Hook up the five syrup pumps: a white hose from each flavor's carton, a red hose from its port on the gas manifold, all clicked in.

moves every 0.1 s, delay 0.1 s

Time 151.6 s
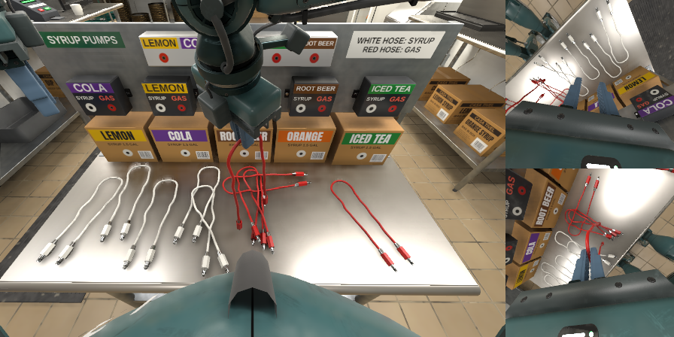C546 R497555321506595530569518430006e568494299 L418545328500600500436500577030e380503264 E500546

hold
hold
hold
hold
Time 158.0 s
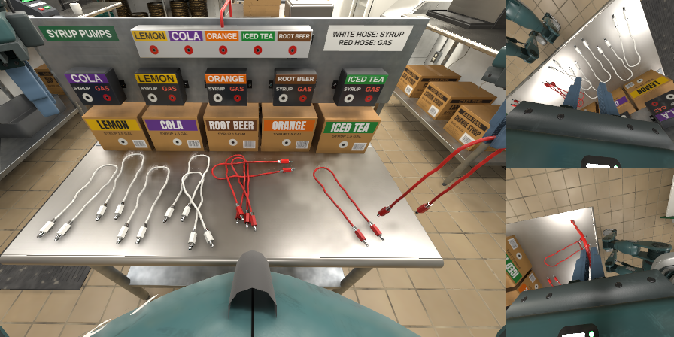C546 R597553316504599487504486401006e629520261 L418545328500600500436500577030e380503264 E500546

hold
hold
hold
hold
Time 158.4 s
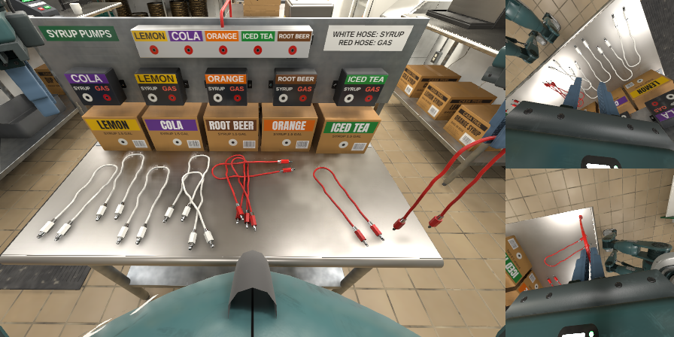C546 R597553316504599487504486401006e629520261 L418545328500600500436500577030e380503264 E500546

hold
hold
hold
hold
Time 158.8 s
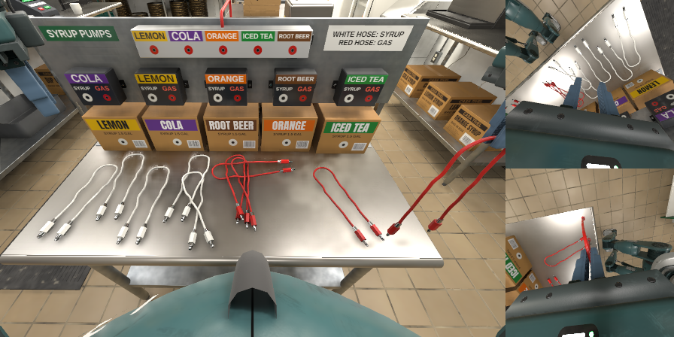C546 R597553316504599487504486401006e629520261 L418545328500600500436500577030e380503264 E500546

hold
hold
hold
hold
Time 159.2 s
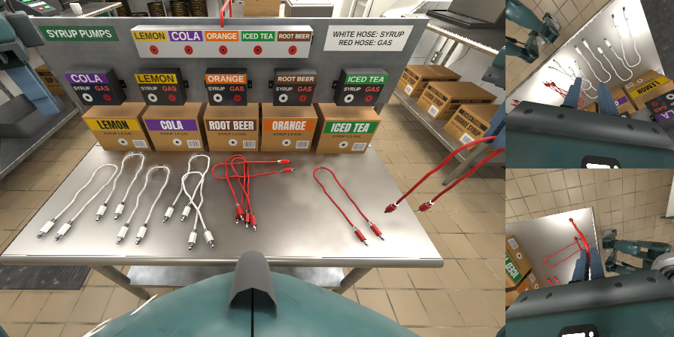C546 R597553316504599487504486401006e629520261 L418545328500600500436500577030e380503264 E500546

hold
hold
hold
hold
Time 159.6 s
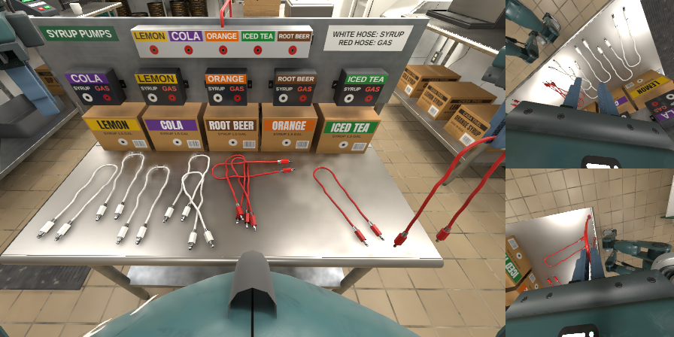C546 R597553316504599487504486401006e629520261 L418545328500600500436500577030e380503264 E500546

hold
hold
hold
hold
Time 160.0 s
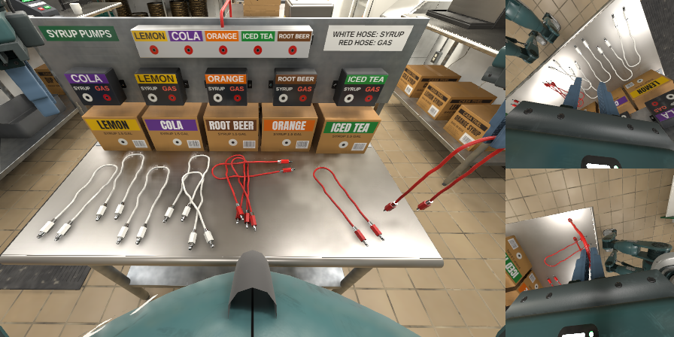C546 R597553316504599487504486401006e629520261 L418545328500600500436500577030e380503264 E500546

hold
hold
hold
hold
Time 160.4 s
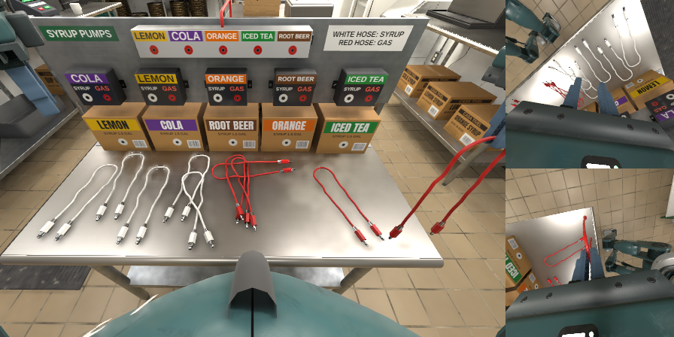C546 R597553316504599487504486401006e629520261 L418545328500600500436500577030e380503264 E500546

hold
hold
hold
hold
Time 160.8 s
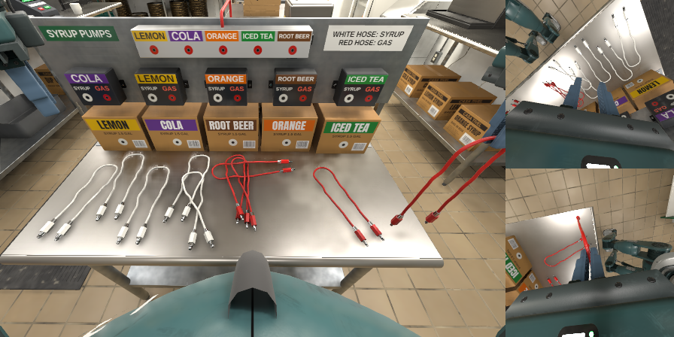C546 R597553316504599487504486401006e629520261 L418545328500600500436500577030e380503264 E500546

hold
hold
hold
hold
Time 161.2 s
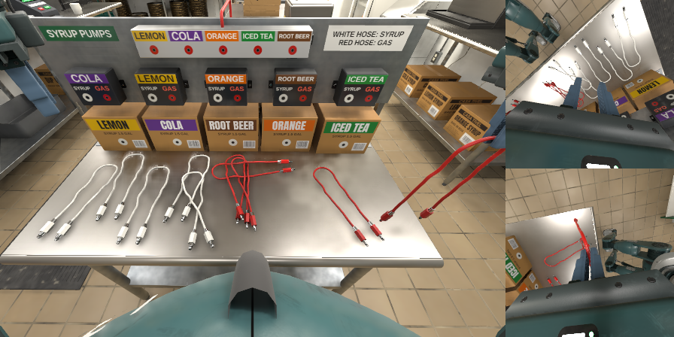C546 R597553316504599487504486401006e629520261 L418545328500600500436500577030e380503264 E500546

hold
hold
hold
hold
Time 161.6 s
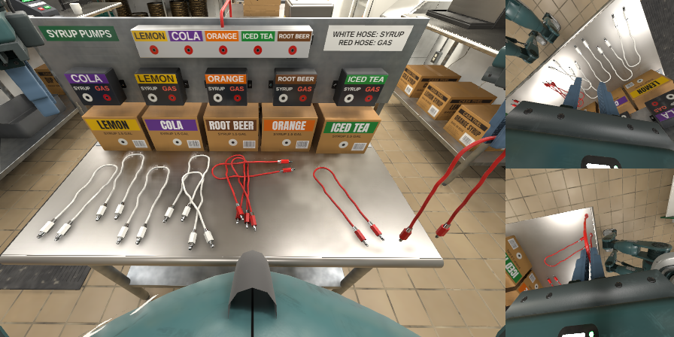C546 R597553316504599487504486401006e629520261 L418545328500600500436500577030e380503264 E500546

hold
hold
hold
hold
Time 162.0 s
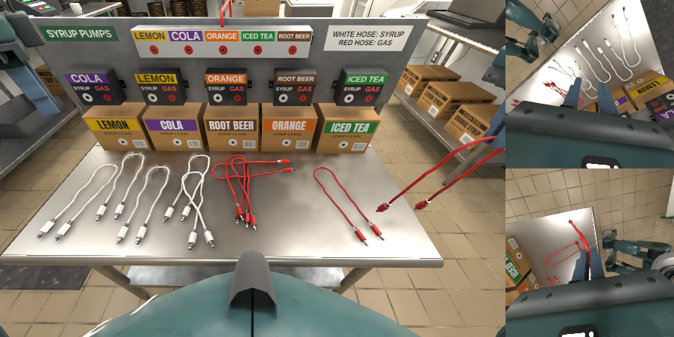C546 R597553316504599487504486401006e629520261 L418545328500600500436500577030e380503264 E500546

hold
hold
hold
hold
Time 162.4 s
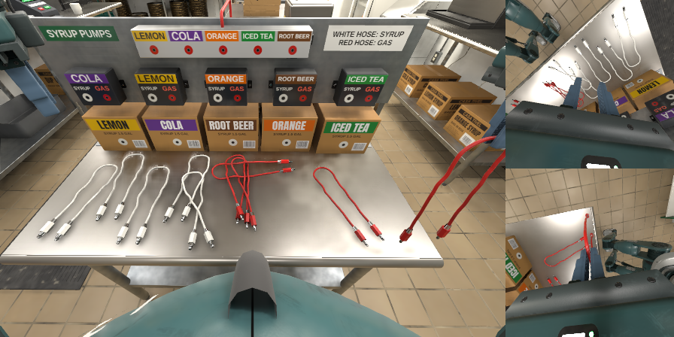C546 R597553316504599487504486401006e629520261 L418545328500600500436500577030e380503264 E500546

hold
hold
hold
hold
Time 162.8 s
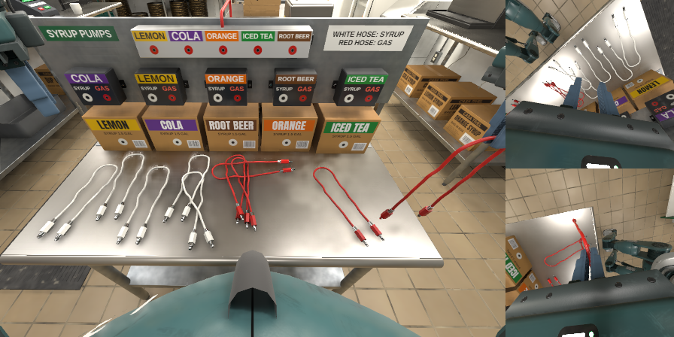C546 R597553316504599487504486401006e629520261 L418545328500600500436500577030e380503264 E500546

hold
hold
hold
hold
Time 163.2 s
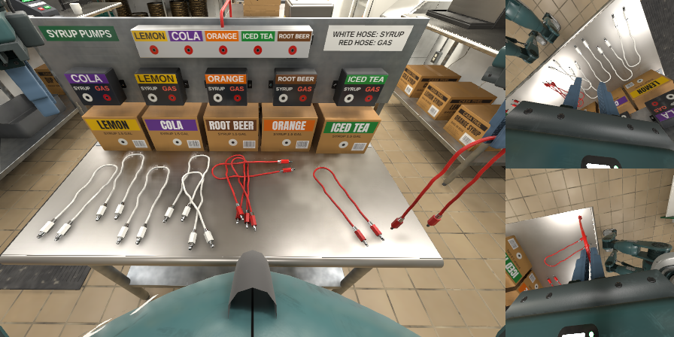C546 R597553316504599487504486401006e629520261 L418545328500600500436500577030e380503264 E500546

hold
hold
hold
hold
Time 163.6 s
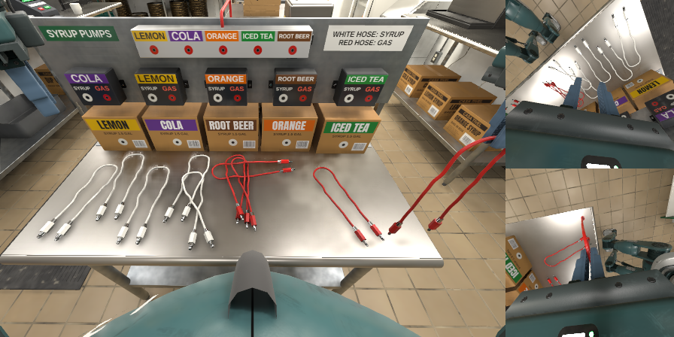C546 R597553316504599487504486401006e629520261 L418545328500600500436500577030e380503264 E500546

hold
hold
hold
hold
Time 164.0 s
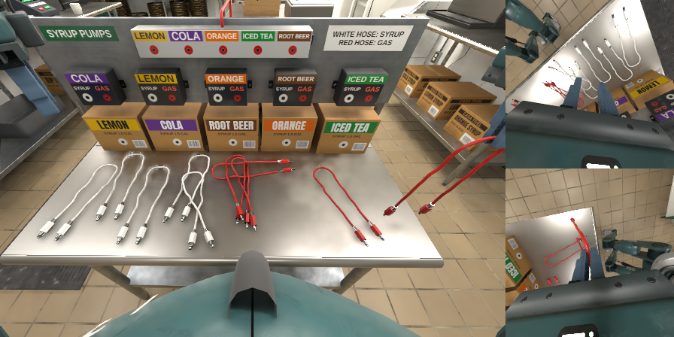C546 R597553316504599487504486401006e629520261 L418545328500600500436500577030e380503264 E500546

hold
hold
hold
hold
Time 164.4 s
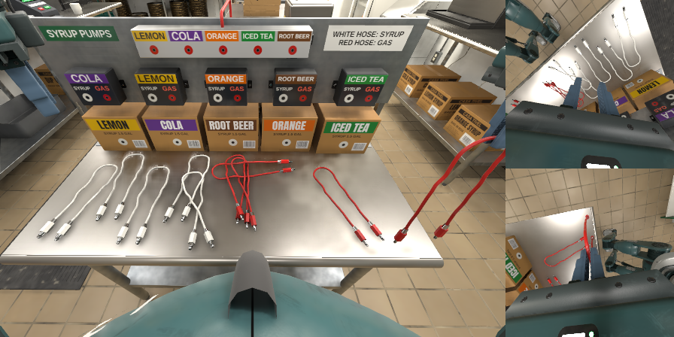C546 R597553316504599487504486401006e629520261 L418545328500600500436500577030e380503264 E500546

hold
hold
hold
hold
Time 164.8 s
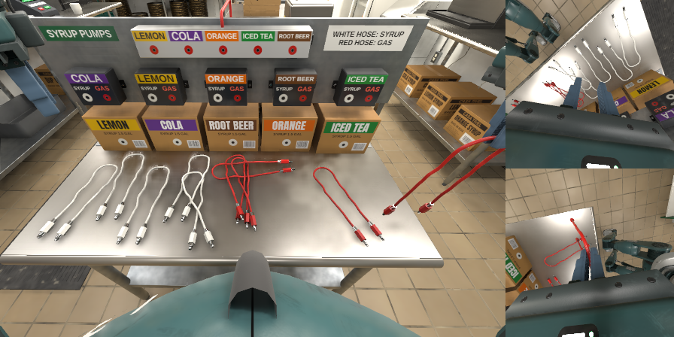C546 R597553316504599487504486401006e629520261 L418545328500600500436500577030e380503264 E500546

hold
hold
hold
hold
